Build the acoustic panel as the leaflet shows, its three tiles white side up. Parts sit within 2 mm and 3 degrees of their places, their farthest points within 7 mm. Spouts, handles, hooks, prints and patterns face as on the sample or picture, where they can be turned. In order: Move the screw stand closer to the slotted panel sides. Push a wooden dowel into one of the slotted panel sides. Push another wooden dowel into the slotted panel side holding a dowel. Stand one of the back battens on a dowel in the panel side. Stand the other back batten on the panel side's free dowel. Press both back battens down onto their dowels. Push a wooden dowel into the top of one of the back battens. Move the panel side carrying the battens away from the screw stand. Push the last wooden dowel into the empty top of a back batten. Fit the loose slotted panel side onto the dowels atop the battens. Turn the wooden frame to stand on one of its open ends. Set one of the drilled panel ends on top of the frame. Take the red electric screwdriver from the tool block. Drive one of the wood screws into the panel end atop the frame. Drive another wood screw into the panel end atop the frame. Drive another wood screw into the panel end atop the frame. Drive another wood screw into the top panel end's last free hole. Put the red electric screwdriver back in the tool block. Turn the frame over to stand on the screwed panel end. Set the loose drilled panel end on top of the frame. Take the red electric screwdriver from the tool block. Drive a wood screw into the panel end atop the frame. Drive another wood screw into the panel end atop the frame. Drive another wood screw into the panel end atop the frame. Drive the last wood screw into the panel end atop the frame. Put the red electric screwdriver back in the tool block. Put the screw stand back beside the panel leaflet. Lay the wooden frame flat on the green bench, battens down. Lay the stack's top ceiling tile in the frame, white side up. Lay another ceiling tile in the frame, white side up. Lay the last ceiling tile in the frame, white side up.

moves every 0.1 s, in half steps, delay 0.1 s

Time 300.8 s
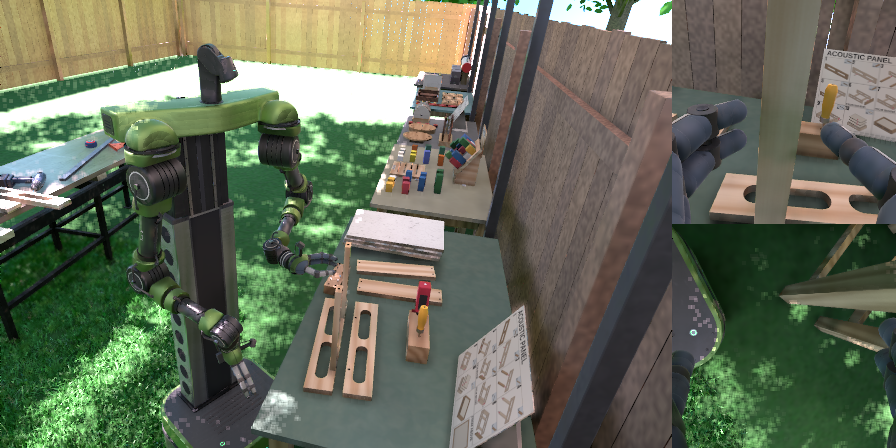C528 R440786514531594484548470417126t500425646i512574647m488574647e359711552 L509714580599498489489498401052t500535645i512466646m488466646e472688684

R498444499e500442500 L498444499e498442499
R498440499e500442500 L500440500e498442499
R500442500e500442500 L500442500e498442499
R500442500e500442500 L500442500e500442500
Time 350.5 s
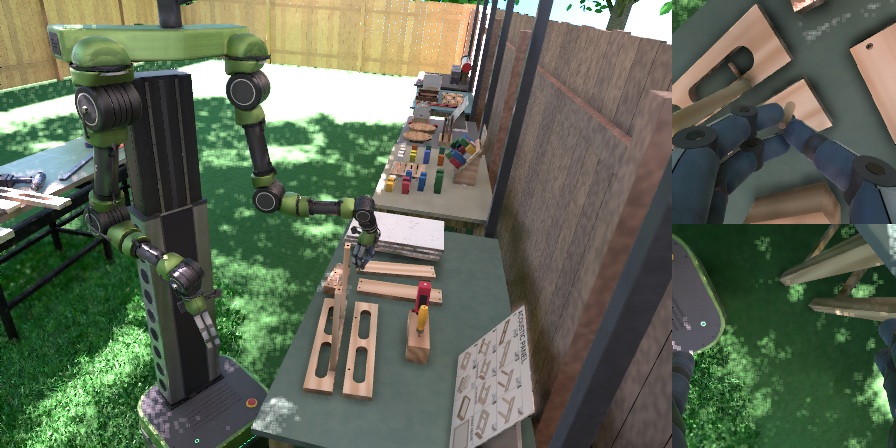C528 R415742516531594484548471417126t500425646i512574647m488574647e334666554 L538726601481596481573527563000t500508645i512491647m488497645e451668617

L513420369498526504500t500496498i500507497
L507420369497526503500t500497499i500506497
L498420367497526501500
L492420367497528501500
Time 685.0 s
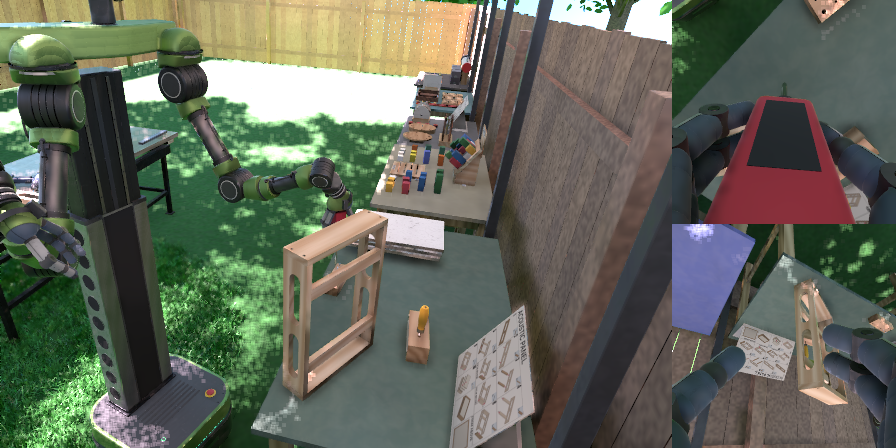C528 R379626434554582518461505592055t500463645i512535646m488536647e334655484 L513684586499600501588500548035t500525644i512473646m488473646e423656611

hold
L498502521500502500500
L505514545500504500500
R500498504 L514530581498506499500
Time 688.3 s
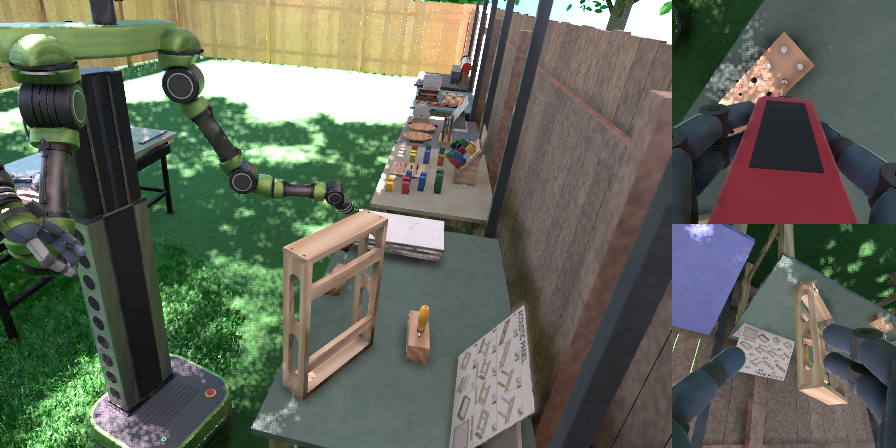C528 R378626434554582518461505592055t500463645i512535646m488536647e334655484 L524728648499600500593501537035t500526644i512474646m488474646e423658635

L497502501
L496498500
hold
hold
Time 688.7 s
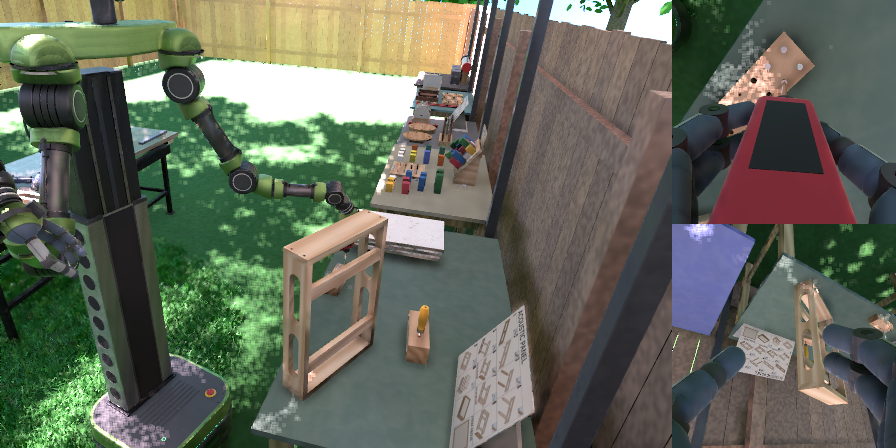C528 R378626434554582518461505592055t500463645i512535646m488536647e334655484 L524728648499600500593501537035t500526644i512474646m488474646e423658635

L497498501
hold
hold
L497478501
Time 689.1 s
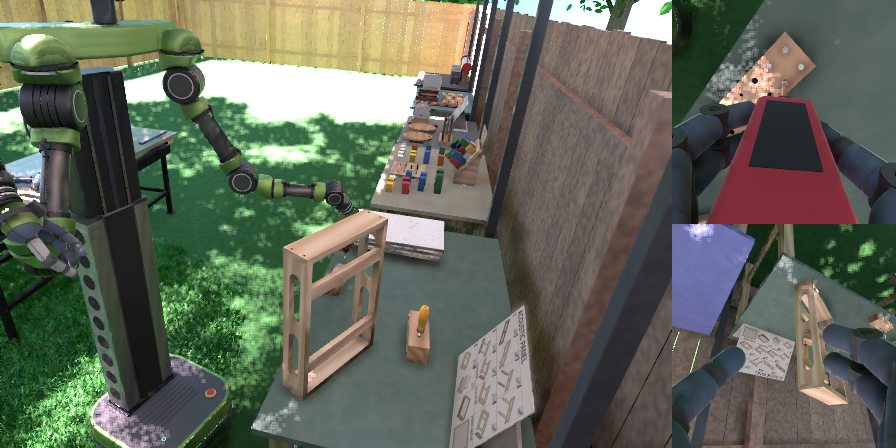C528 R378626434554582518461505592055t500463645i512535646m488536647e334655484 L524728648499600500593501537035t500526644i512474646m488474646e423659635

L497458501
L500436500
L501424498
L504416491
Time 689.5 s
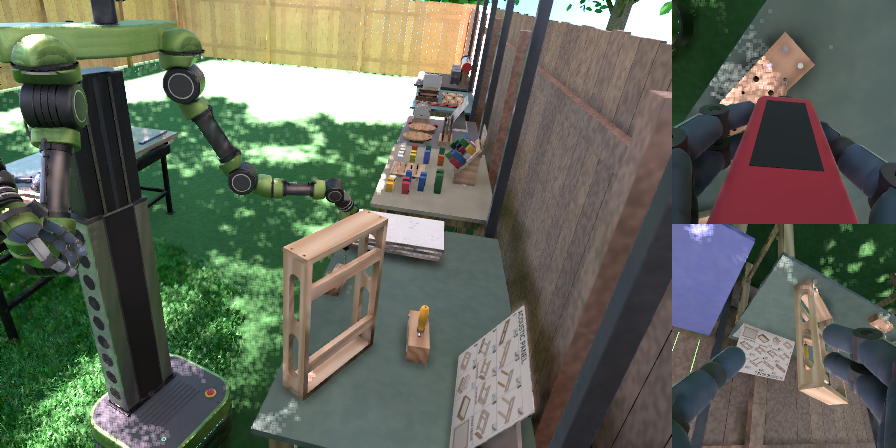C528 R379626434554582518461505592055t500463645i512535646m488536647e334655484 L524723648499600500593501537035t500526644i512474646m488474646e422659635

L508408482
L516394466503502499500
L525382450503504499500
L530372437503506499500
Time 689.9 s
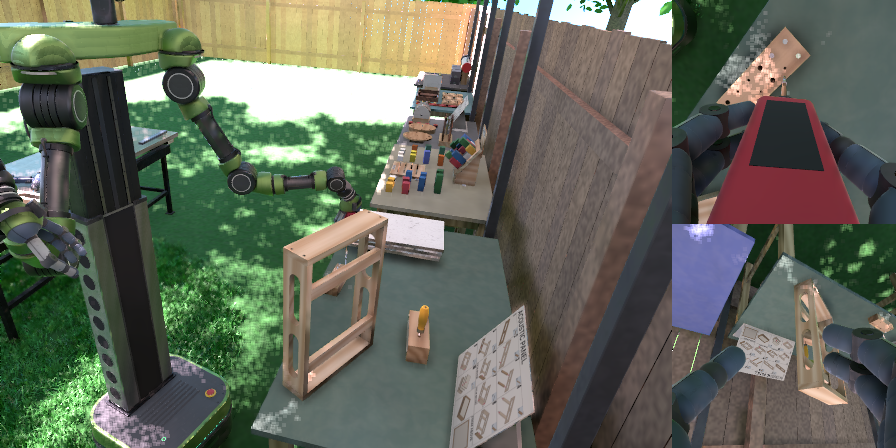C528 R378626434554582518461505592055t500463645i512535646m488536647e334655484 L526710645499600500593501537035t500526644i512474646m488474646e424658633

L532368429501506498500
L530366426501506498500
L530366422501506498500
L529366419501506498500
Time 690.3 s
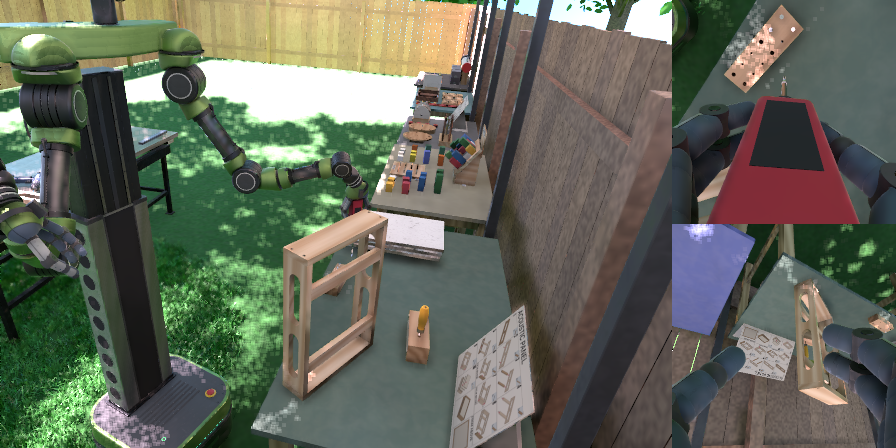C528 R379626434554582518461505592055t500463645i512535646m488536647e334655484 L531690635500600501594499534035t500526644i512474646m488474646e431654629

L527370418501506498500
L526370416501508498500
L524372415
L523370412500508500500
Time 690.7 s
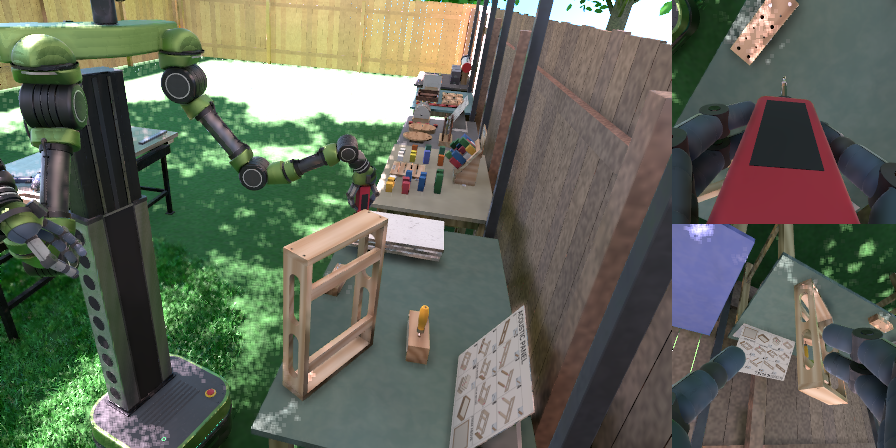C528 R378626434554582518461505592055t500463645i512535646m488536647e334655484 L536671622502600502595498531035t500526644i512474646m488474646e439647624

L522372410500508500500
L520374409500508500500
L519374406500508500500
L517376405500506500500
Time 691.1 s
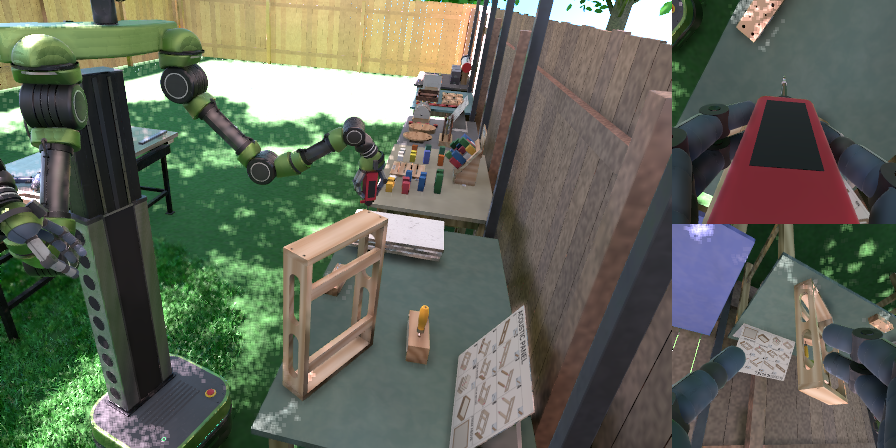C528 R378626434554582518461505592055t500463645i512535646m488536647e334655484 L540650607501600502596498526035t500526644i512474646m488474646e448637617

L516376403500508500500
L513378401
L511380399500508500500
L510382396498508499500
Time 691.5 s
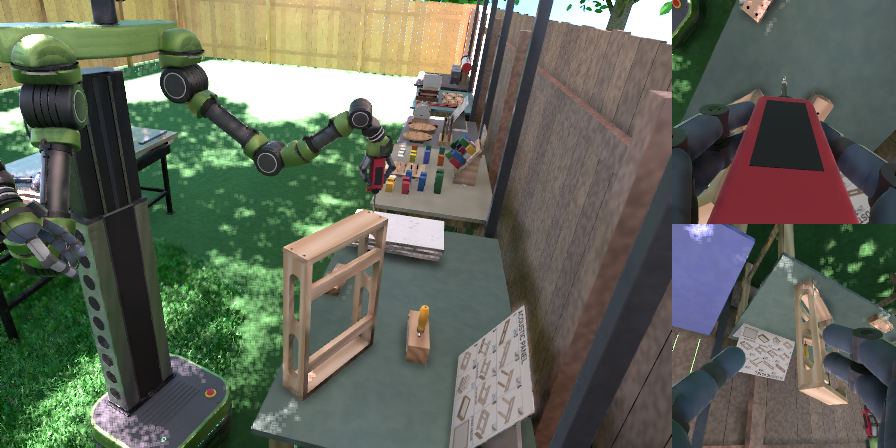C528 R378626434554582518461505592055t500463645i512535646m488536647e334655484 L542635594501600502597498523035t500526644i512474646m488474646e455625608

L509384395497508501500
L505386394497508501500
L501388392497508501500
L498390389497508501500
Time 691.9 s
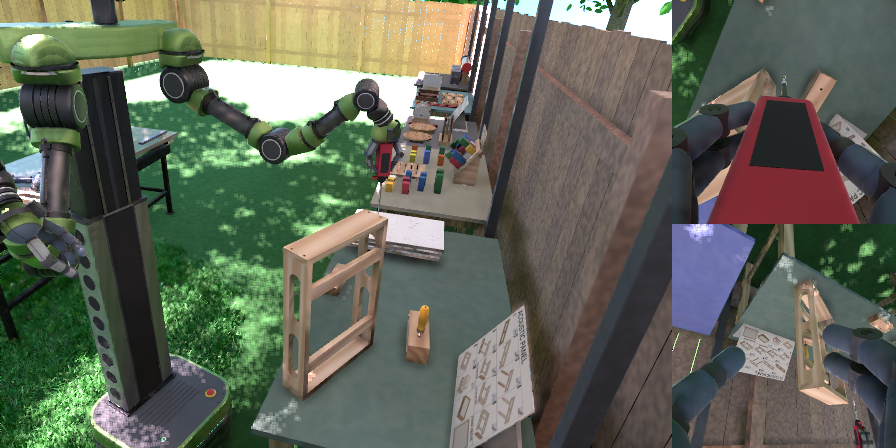C528 R378626434554582518461505592055t500463645i512535646m488536647e334655484 L544618577501600502598499519035t500526644i512474646m488474646e460609598

L495396386497510501500
L492408384497510503500
L489424390497508503500
L489458416
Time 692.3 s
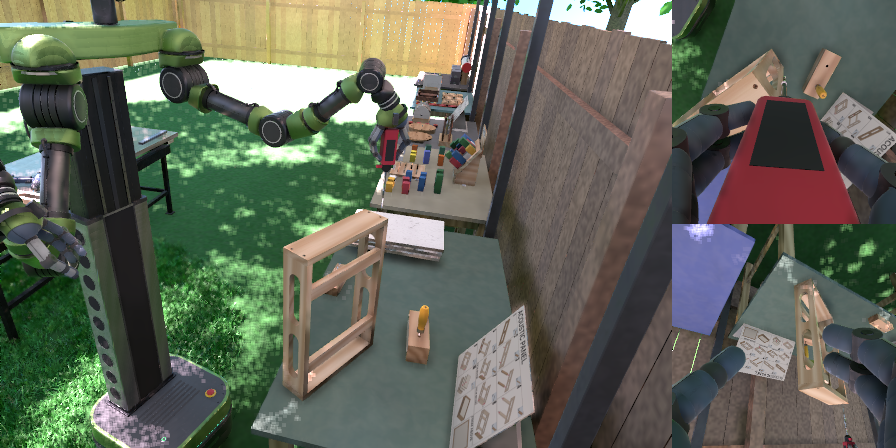C528 R378626434554582518461505592055t500463645i512535646m488536647e334655484 L544603560500600500599500515035t500526644i512474646m488474646e461592589

L491490444497504501500
L494508472
hold
hold
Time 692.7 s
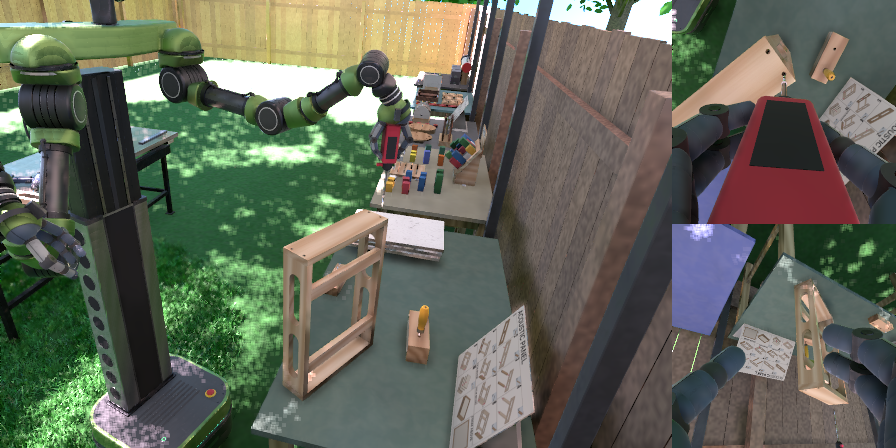C528 R378626434554582518461505592055t500463645i512535646m488536647e334655484 L543601550499600500599501512035t500526644i512474646m488474646e460587585

hold
hold
hold
hold
